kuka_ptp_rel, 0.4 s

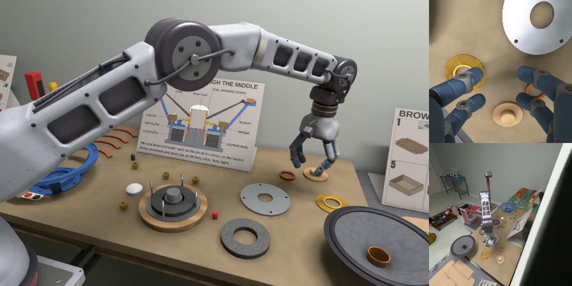R joints 48 56 48 0 76 -115, 803 -558 112, 0 1 -100, 41 91 1, 39, tips 18 -28 147, 18 27 147, -18 27 147, -18 -27 146. Torso joints 330. Base. Camera 108 -455 488, 87 22 -45, 26 -96 5

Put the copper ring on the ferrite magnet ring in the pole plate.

PTP_REL {A1 -4.09, A2 4.98, A3 -5.60, A4 0.04, A5 0.49, A6 7.35}
GRIP(61.9)
SET_thumb({thumb_x 0.0, thumb_y -9.4, thumb_z 0.0})
SET_index({index_x 0.0, index_y 9.5, index_z 0.1})
SET_middle({middle_x 0.0, middle_y 10.0, middle_z 0.0})
SET_ring({ring_x 0.0, ring_y -9.5, ring_z 0.0})
SET_base({forward 0.0, left -0.3, turn_left 0.00})
